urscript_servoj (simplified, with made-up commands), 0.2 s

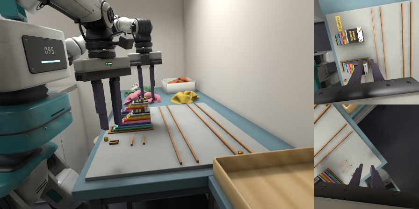R joints 119 35 -105 123 -69 80 -54, 340 -115 128, 0 -1 -100, -68 -73 0, 30. L joints 125 41 -117 111 -67 79 157, 417 182 137, 0 0 -100, 99 11 0, 30. Torso joints 285. Base. Camera 479 -587 294, -3 97 -26, 100 2 -7
right: servoj([2.0839, 0.6174, -1.8402, 2.1520, -1.2020, 1.3909, -0.9491])
right: rq_move(195)
left: servoj([2.1831, 0.7200, -2.0438, 1.9307, -1.1634, 1.3815, 2.7415])
left: rq_move(195)
set_torso([0.285])
set_base([0.000, 0.000, 0.0000])

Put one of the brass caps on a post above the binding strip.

right: servoj([2.0431, 0.4557, -1.8303, 2.1562, -1.2330, 1.3147, -0.8188])
right: rq_move(212)
left: servoj([2.2311, 0.8425, -2.0924, 1.9202, -1.1747, 1.4354, 2.6152])
set_base([0.000, 0.000, -0.0005])
